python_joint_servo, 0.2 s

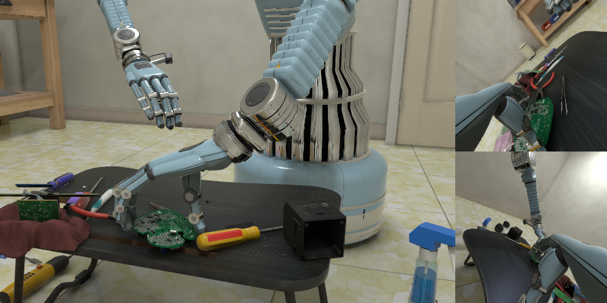R joints 68 76 -77 112 -19 3 85, 540 -75 396, -5 20 -98, 50 85 15, 108, tips 16 23 126, 25 155 127, 7 155 127, -11 156 122, -28 156 103. L joints 92 39 -117 33 26 39 57, 753 134 288, 7 2 -100, -45 89 -1, 97, tips 16 -32 128, 24 -146 127, 6 -145 127, -11 -141 122, -28 -143 106. Torso joints 14. Camera 1192 594 561, -77 -59 -25, -61 79 0
right.servo_j([1.186, 1.334, -1.348, 1.954, -0.332, 0.045, 1.488])
right.gripper.move(0.108)
right.move_thumb(0.016, 0.023, 0.126)
right.move_index(0.025, 0.155, 0.127)
right.move_middle(0.007, 0.155, 0.127)
right.move_ring(-0.011, 0.156, 0.122)
right.move_little(-0.028, 0.156, 0.103)
left.servo_j([1.605, 0.686, -2.047, 0.572, 0.462, 0.679, 0.998])
left.gripper.move(0.097)
left.move_thumb(0.016, -0.032, 0.128)
left.move_index(0.024, -0.146, 0.127)
left.move_middle(0.006, -0.145, 0.127)
left.move_ring(-0.011, -0.141, 0.122)
left.move_little(-0.028, -0.143, 0.106)
torso.move(0.014)

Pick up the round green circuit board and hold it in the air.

left.servo_j([1.592, 0.710, -2.008, 0.614, 0.483, 0.655, 0.953])
left.gripper.move(0.083)
left.move_thumb(0.016, -0.034, 0.128)
left.move_index(0.025, -0.144, 0.128)
left.move_middle(0.006, -0.144, 0.127)
